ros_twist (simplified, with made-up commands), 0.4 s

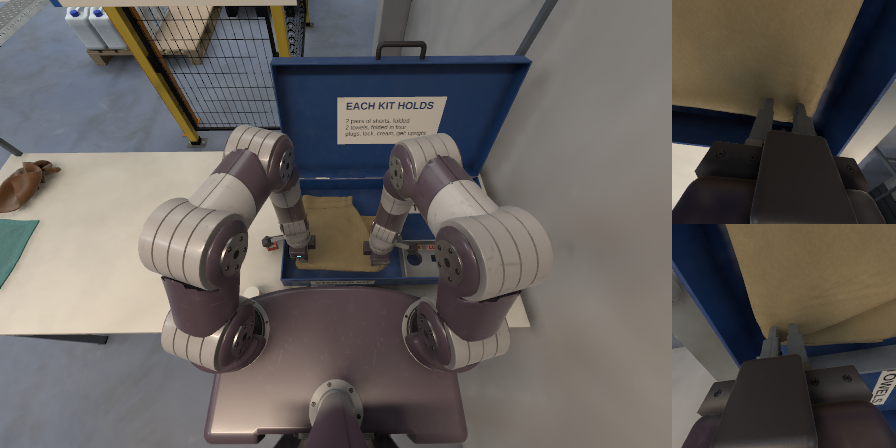R 307 -127 850, 0 0 -100, 100 -1 0, 14. L 328 105 851, 1 0 -100, -100 2 -1, 30. Base. Head 0 62. Camera 6 0 1666, 47 0 -88, 0 -100 0

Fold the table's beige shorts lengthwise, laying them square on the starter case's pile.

right_twist: {linear: {x: -0.004, y: 0.000, z: -0.041}, angular: {x: 0.00, y: 0.00, z: 0.00}}
right_gripper: {position: 0.014}
left_twist: {linear: {x: -0.005, y: -0.002, z: -0.040}, angular: {x: 0.00, y: 0.01, z: 0.00}}
left_gripper: {position: 0.028}
cmd_vel: {linear: {x: 0.000, y: 0.000}, angular: {z: 0.000}}
head: {pan: 0.00, tilt: 0.00}
